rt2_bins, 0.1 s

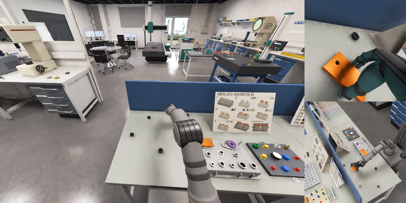R 596 -22 14, 0 0 -100, 41 -91 0, 62, tips 13 2 105, 19 77 106, 5 76 105. Base. Camera 28 164 638, 81 4 -59, 5 -100 0

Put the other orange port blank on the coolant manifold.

0 128 128 128 128 128 128 83 128 129 128 128 127 128 128 127 128 128 128 128
